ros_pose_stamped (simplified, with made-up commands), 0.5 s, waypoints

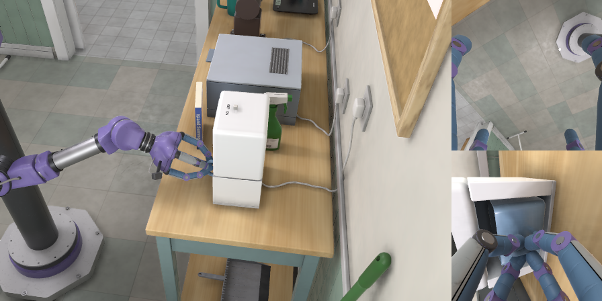R 754 -414 67, 87 -21 -44, -14 76 -63, 10, tips 0 -16 178, 11 -4 176, -3 13 176, -15 3 178. L 444 406 301, 0 0 -100, 0 -100 0, 195, tips 0 110 179, 110 0 179, 0 -110 179, -110 0 179. Camera 646 -1338 1074, 12 69 -71, 99 -16 2
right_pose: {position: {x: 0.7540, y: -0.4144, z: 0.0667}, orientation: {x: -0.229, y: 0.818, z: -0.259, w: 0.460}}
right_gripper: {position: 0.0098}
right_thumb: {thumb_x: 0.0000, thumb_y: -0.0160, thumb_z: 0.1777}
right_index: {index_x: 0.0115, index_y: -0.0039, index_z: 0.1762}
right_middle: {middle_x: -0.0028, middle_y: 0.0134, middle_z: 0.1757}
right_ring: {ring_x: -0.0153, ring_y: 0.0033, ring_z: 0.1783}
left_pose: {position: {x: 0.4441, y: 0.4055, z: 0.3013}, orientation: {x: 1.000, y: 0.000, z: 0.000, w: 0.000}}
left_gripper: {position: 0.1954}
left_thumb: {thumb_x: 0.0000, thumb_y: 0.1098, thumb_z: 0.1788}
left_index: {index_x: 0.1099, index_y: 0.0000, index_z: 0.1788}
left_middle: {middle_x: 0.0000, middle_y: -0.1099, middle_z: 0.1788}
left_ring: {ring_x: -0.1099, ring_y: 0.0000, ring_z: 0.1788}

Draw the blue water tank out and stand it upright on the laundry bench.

right_pose: {position: {x: 0.7265, y: -0.4062, z: 0.0707}, orientation: {x: -0.225, y: 0.802, z: -0.272, w: 0.483}}
right_gripper: {position: 0.0000}
right_thumb: {thumb_x: -0.0010, thumb_y: 0.0040, thumb_z: 0.1652}
right_index: {index_x: -0.0110, index_y: 0.0051, index_z: 0.1612}
right_middle: {middle_x: 0.0042, middle_y: -0.0081, middle_z: 0.1617}
right_ring: {ring_x: 0.0152, ring_y: -0.0073, ring_z: 0.1573}
left_pose: {position: {x: 0.4441, y: 0.4057, z: 0.3014}, orientation: {x: 1.000, y: 0.000, z: 0.000, w: 0.000}}
